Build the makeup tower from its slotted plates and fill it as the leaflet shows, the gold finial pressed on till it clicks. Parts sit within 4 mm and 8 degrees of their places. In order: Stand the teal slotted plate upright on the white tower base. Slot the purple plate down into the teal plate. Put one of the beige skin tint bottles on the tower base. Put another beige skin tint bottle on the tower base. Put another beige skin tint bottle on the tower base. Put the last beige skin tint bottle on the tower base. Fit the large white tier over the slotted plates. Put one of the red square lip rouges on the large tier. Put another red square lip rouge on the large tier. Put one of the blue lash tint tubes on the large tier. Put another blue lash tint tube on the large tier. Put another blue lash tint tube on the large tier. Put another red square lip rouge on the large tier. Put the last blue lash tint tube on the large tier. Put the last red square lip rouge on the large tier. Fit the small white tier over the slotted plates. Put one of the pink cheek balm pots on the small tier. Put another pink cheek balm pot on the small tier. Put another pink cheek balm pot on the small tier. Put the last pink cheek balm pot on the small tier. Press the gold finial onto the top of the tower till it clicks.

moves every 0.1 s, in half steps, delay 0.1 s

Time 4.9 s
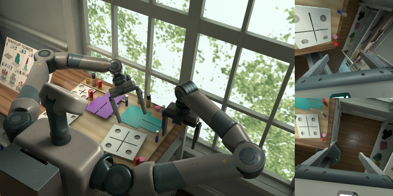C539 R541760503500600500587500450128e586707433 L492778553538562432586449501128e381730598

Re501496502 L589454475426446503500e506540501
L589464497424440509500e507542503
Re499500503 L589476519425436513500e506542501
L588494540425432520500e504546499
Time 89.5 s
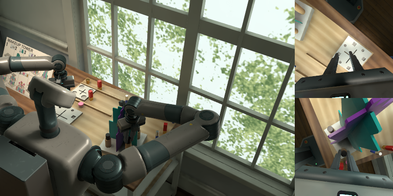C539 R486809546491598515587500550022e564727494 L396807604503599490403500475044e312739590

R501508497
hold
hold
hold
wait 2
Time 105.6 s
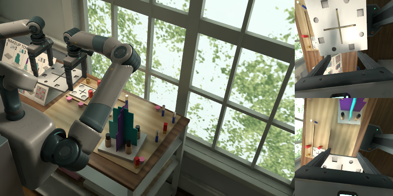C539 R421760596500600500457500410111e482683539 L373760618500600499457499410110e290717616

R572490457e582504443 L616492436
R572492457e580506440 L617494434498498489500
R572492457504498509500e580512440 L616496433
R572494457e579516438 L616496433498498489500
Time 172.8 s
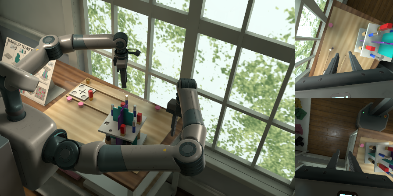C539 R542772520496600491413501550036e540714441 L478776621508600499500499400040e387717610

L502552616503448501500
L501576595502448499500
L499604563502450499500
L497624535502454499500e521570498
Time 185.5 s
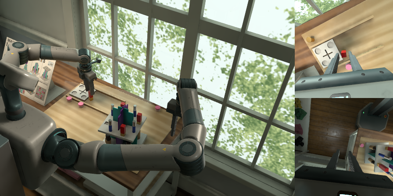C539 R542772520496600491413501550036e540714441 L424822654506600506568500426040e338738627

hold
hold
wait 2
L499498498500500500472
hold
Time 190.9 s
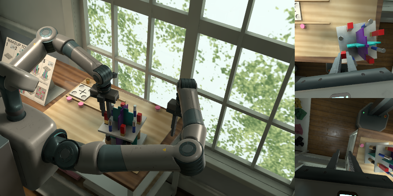C539 R542772520496600491413501550036e540714441 L458784563503600508593500463019e387703606

L496508498
L496508498
L497508499
L497508499
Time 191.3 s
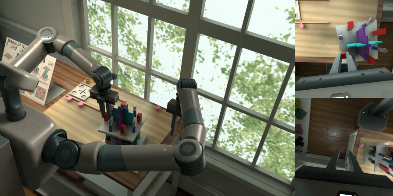C539 R542772520496600491413501550036e540714441 L458786563503600508593500463019e387704606

hold
hold
hold
L497500499500500500521
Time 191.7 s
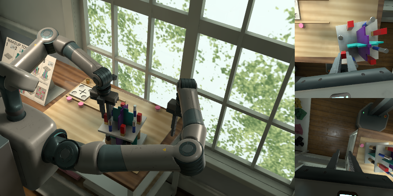C539 R542772520496600491413501550036e540714441 L458787563503600508593500463019e387705606

hold
hold
hold
L496488498
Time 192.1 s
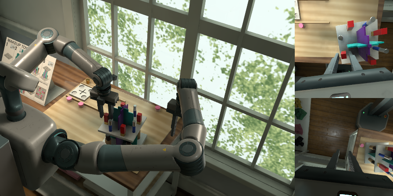C539 R542772520496600491413501550036e540714441 L458787563503600508593500463040e387705606

L495466496
L494438494
L496414493500500500500
L496400493e488444482
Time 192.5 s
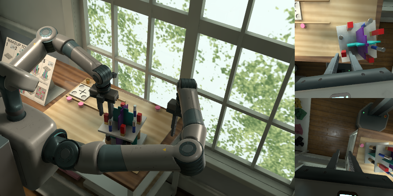C539 R542772520496600491413501550036e540714441 L457782563503600508593500463040e387703606

L497398495
L496412498
L496444498
hold
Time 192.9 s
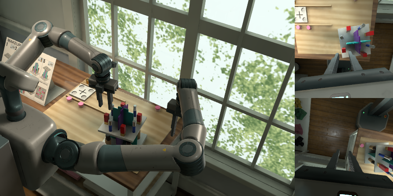C539 R542772519496600491413501550036e540714441 L457767562503600508593500463040e384694603

L497490499
hold
hold
L487502520498500501540
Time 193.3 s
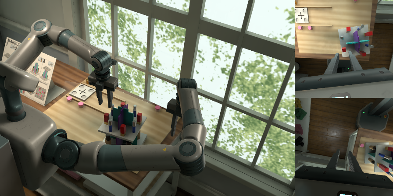C539 R542772520496600491413501550036e540714441 L457765562503600508593500463040e384693603

L477506544497502502540
L462512580494502502540
L450516605494504502540
L442520622492504503540
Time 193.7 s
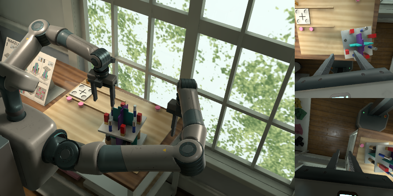C539 R542772519496600491413501550036e540714441 L454766569502600506593500462096e380695606

L437522630493504504517e413540553
L438520632493504504500
L438520632493504504500
L438520632492504503500
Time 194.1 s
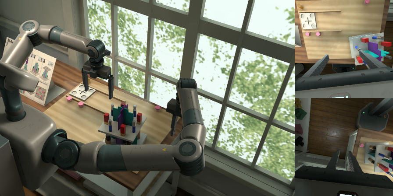C539 R542772520496600491413501550036e540714441 L445769590500600502592500460128e366701615

L437522633493504504500
L435522634493502504500
L437520633493502504500e442536521
L437520633493504504500e449532517
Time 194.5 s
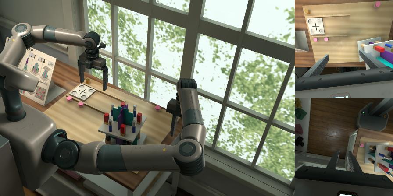C539 R542772520496600491413501550036e540714441 L435773611498600497591501458128e353708621

L438520632494504502500e457530514
L437520633495504503500e467530512
L437520633495504503500e478530510
L437520633493504504500e490526507
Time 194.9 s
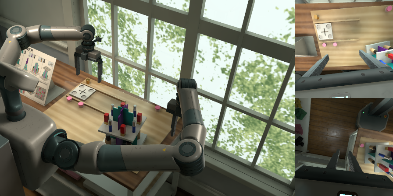C539 R542772520496600491413501550036e540714441 L426776632496600493590500456128e345713623

L437522633493504504500
L438528632493504504500
L440540626493504504500
L446564610493504504500
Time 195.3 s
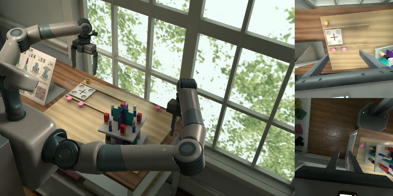C539 R542772520496600491413501550036e540714441 L417780654494599488589500454128e343717624

L454588593493504504500
L466614565493504504500
L479632540493504504500e548576500
L488642518493504504500
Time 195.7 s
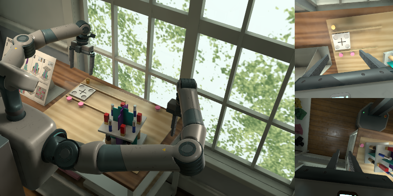C539 R542772520496600491413501550036e540714441 L410794668491598483588500452128e349726625

L493642504493504504500
L496634498
L496620498497504502500
L498598497
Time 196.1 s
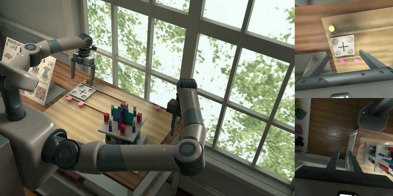C539 R542772520496600491413501550036e540714441 L409817670488597479587500451128e355739625

L497574499
L499544498
hold
hold
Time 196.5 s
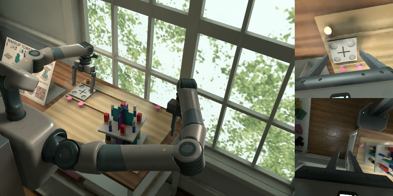C539 R542772520496600491413501550036e540714441 L409828670488597479586500449128e358748624

L496500498
hold
hold
L497512499502498499500
L497524499
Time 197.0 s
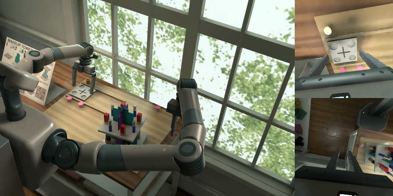C539 R542772520496600491413501550036e539714441 L409829670488597479586500450128e358748624

L497534499
L497532499
L497522499
hold
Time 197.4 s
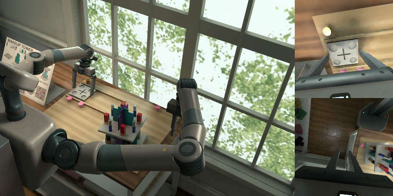C539 R542772520496600491413501550036e539714441 L409833670488597480587500450128e358751623

hold
hold
hold
L499498498500500500485
hold
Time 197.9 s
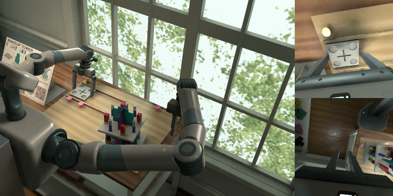C539 R542772520496600491413501550036e539714441 L409835670488597480587500450128e359752623

hold
hold
L498486497e509490499
L496464498500500500504e504476502
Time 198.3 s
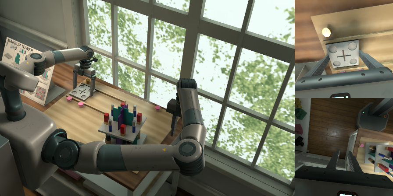C539 R542772520496600491413501550036e540714441 L409835670488597480587500450120e359752623

L496434498
L496406498500498500500
L496384498
L498366497500498500500
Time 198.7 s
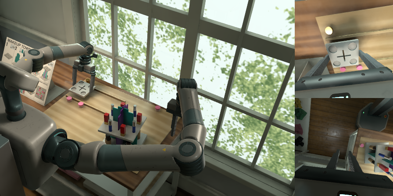C539 R542772520496600491413501550036e540714441 L409825670488597480587500451120e357746624

L501358494500496500500
L504354488e504422499
L513360472500496500500e502422496
L526370452500496500500
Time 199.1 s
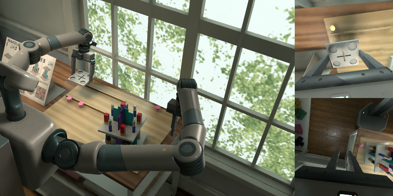C539 R542772520496600491413501550036e540714441 L410803669489597480588500452120e354735625

L542390429
L555410409498496501500
L565432395498496501500
L571446386497496499500e521470491
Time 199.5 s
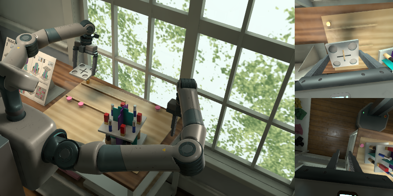C539 R542772520496600491413501550036e539714441 L417786659489597480589501454120e353724624

L573456382497496499500e527474490
L575460381499496498500e533472488
L574460379499496498500e539476486
L574462379499496498500e545480485
